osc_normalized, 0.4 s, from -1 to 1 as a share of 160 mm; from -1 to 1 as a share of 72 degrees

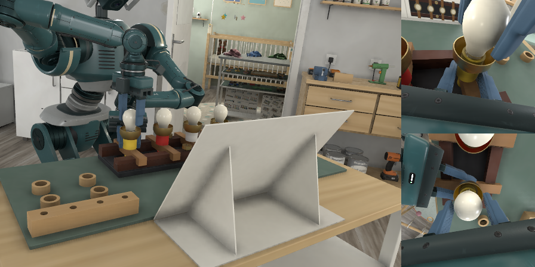R 428 -239 148, 1 0 -100, 100 -3 1, 53. L 424 -236 75, 71 -60 -38, -65 -76 1, 37. Base. Camera 1149 -979 444, -53 80 -30, 81 57 10

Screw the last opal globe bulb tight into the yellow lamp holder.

[0.000, 0.000, 0.000, 0.000, 0.001, 0.672, 0.03, 0.000, 0.000, 0.000, 0.000, 0.000, 0.000, 0.51, 0.000, 0.000, 0.000]
